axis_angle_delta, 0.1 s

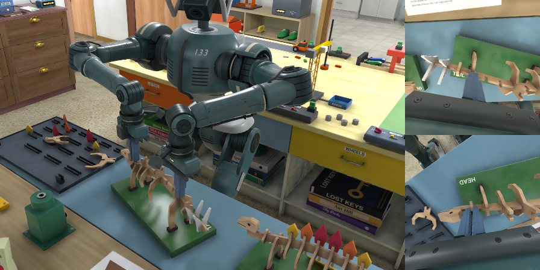R 432 42 117, 0 0 -100, 29 96 0, 4. L 505 278 136, 1 -1 -100, -29 -96 0, 0. Base. Camera 1121 774 745, -72 -50 -49, -58 81 3

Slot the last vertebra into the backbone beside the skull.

right position: 0.1 0.1 -0.1; rotation: -0.58 0.81 0.00 0.5; gripper: 1.9
left position: 0.0 0.0 -0.6; rotation: 0.46 0.86 -0.19 0.2
base: 0.0 0.0 0.0
